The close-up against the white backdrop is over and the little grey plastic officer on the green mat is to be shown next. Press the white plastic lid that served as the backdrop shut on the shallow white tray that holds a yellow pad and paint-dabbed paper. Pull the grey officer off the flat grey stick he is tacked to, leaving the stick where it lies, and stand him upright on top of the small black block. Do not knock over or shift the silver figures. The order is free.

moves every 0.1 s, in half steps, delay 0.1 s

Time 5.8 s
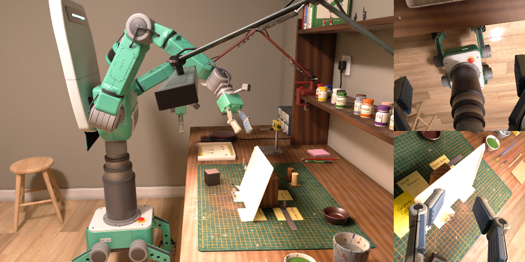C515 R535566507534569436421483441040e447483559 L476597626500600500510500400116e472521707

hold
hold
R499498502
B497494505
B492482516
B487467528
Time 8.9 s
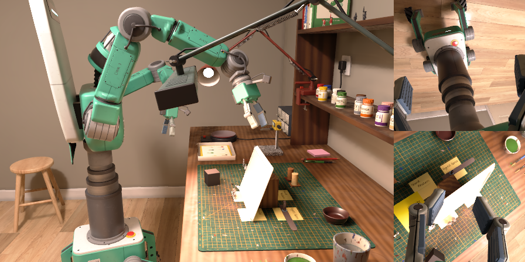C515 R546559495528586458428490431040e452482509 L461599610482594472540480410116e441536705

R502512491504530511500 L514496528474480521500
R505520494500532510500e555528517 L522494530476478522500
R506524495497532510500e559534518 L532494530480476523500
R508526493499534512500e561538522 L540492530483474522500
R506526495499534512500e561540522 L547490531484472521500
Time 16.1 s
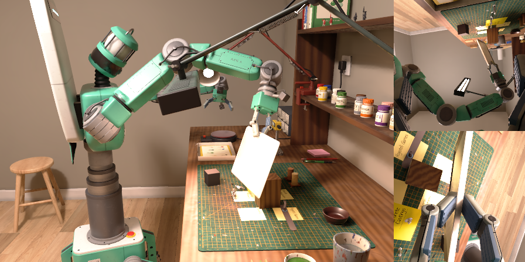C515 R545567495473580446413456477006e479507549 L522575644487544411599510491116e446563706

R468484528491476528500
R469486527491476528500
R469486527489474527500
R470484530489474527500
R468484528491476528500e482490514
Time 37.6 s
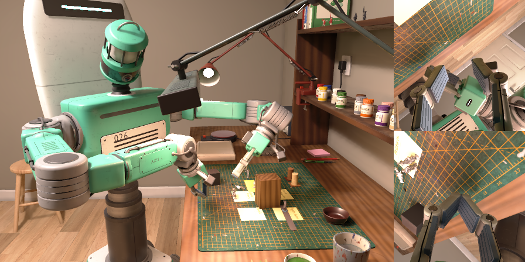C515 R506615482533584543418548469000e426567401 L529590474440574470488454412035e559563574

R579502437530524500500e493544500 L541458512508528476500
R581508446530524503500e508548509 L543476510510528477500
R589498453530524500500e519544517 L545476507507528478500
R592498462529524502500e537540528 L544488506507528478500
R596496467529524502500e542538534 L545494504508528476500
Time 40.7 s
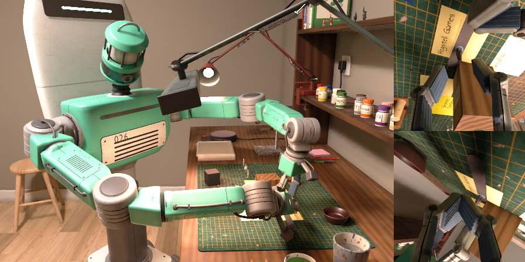C515 R565617459557550565418539542000e449587424 L565612475489598517416500446035e549556548

R497520500 L499526502
R496514502 L499524502
R497512500 L497522500
R497510500 L497512500
R497514500 L499502502
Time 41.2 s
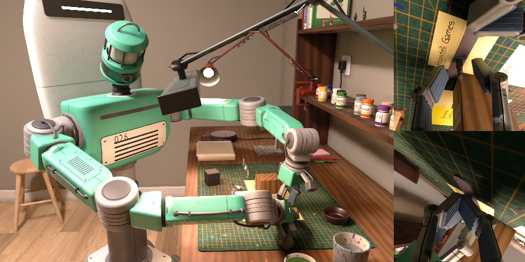C515 R565621459558550565418539542000e449589425 L565619475489598517416500446035e549560548

R497514500 L499498502
R497514500
R497514500498500503500
hold
hold
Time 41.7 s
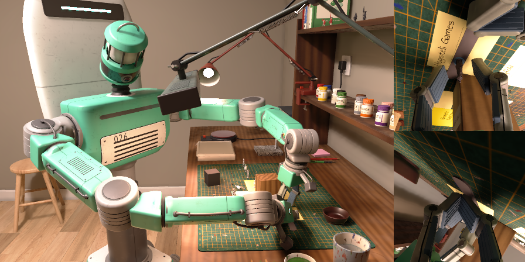C515 R565621459558550565418539542000e449589425 L565619475489598517416500446035e549560548

hold
hold
L500498500
L501498498
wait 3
L499498502500500500465
hold
hold
L500498500
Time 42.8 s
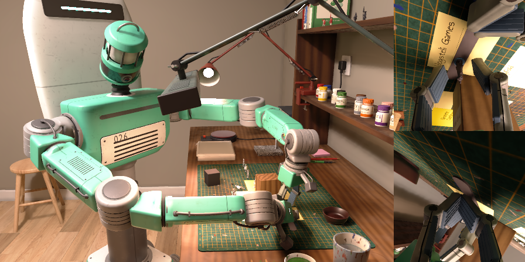C515 R565621459558550565418539542000e449589425 L565619475489598517416500446035e549560548

hold
hold
hold
hold
L499494502
L499488502
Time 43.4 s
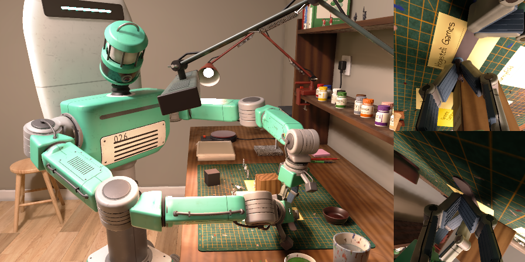C515 R565621459558550565418539542000e449589425 L565619475489598517416500446007e549560548

L500478500
L500472500
L497464500
L497454500
L500448500
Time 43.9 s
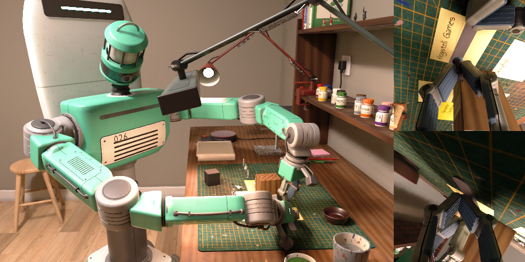C515 R565621459558550565418539542000e449589425 L565612475489598517416500446007e548556548

L500454500
L500468500
L499484502
hold
hold
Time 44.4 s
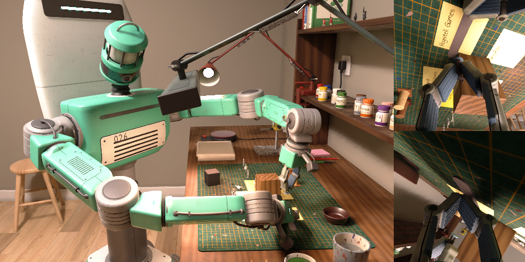C515 R565621459558550565418539542000e449589425 L565604475489598517416500446007e548552548

hold
R497492500 L500472500
R494472498 L499442502
R483456489e488488483 L490420507
R471452478 L478420519501502498500
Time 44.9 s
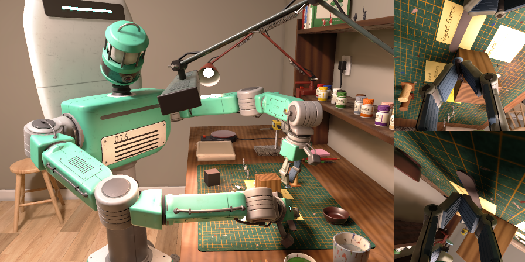C515 R565618459557551565418539542000e449587424 L566597475489598517416500446007e547550548

R460456464 L462440536501504498500
R456458456 L444466553500504500500e523470558
R454466455 L429486569500504503500e527472576
R458474463 L423494577500506503500
R473486477 L422500579500506503500
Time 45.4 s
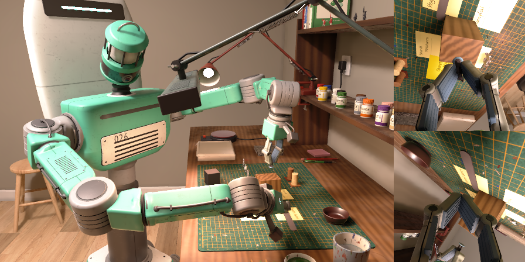C515 R554608448557551564418539542000e438583411 L551586490491598517414501450007e553539565

L422504579502506501500
L420508578502506501500
L422514576500506503500
L422518576500504503500
L424522576502504501500
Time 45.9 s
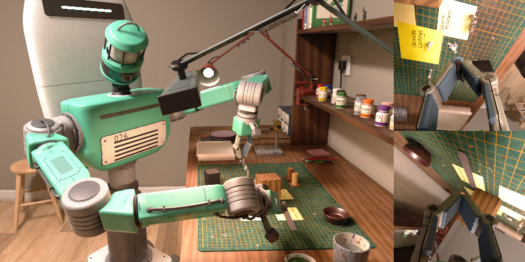C515 R553608447557551564418539542000e437583411 L531589510491598518411500454007e557538582

L424526576502506501500
L423528574500506503500
L428530568500506503500e507518530
L438532558e505520519
L461536538502502501500e506522509
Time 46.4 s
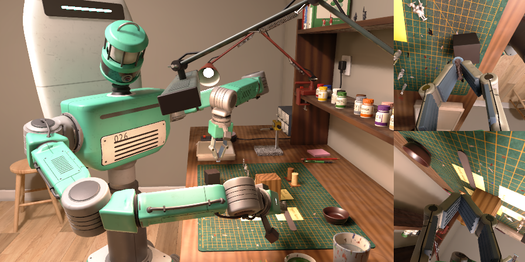C515 R553608447557551564418539542000e437583411 L513597528492598518409500459007e558540592

L479536517
L492522504
L497506500
hold
L497498500
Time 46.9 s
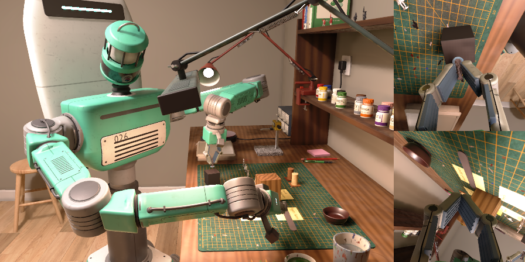C515 R553608447557551564418539542000e437583411 L510603530492598518409500459007e559543592

hold
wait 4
L498506496
L498516493
L498518493
L498512496
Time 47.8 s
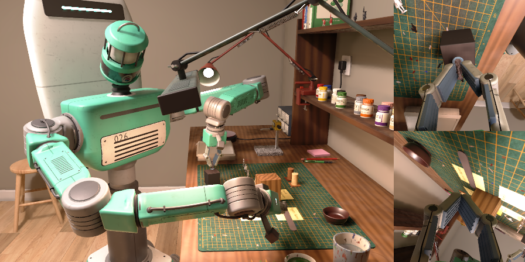C515 R553608447557551564418539542000e437583411 L510606529492598519409500459007e559544591

L498508499
L497506500
L497502500
hold
hold
L497498500
hold
R497496500
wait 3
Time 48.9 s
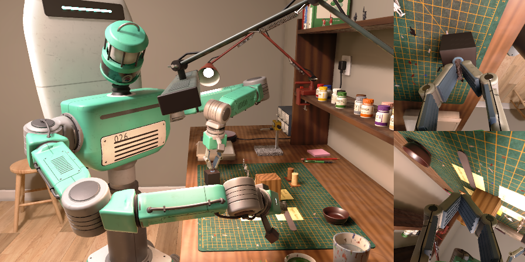C515 R553608447557551564418539542000e437583411 L510607529492598518409500459007e559545590

hold
hold
L497498500500500500521
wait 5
L498492499
L497480500
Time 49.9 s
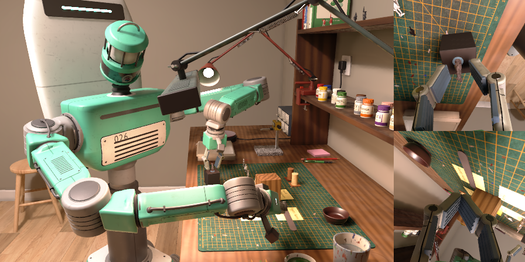C515 R553608447557551564418539542000e437583411 L510607529491598518409500459028e559545590

L497468500
L500462500
L505462496
L523464487
L538470476
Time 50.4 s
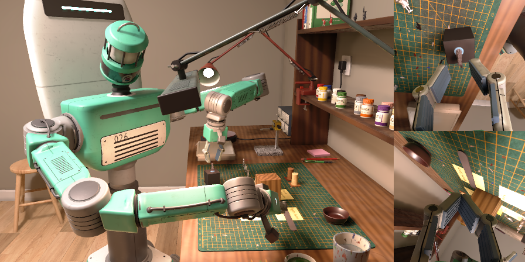C515 R553608447557551564418539542000e437583411 L512598528491598518409500459028e558541592

L550472471
L552474469
L545478474
L533484480
L517490491
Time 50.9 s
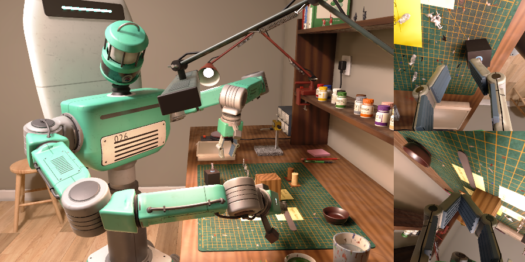C515 R553608447557551564418539542000e437583411 L525593521491598518409499459028e558539591

hold
L497496500
hold
hold
hold
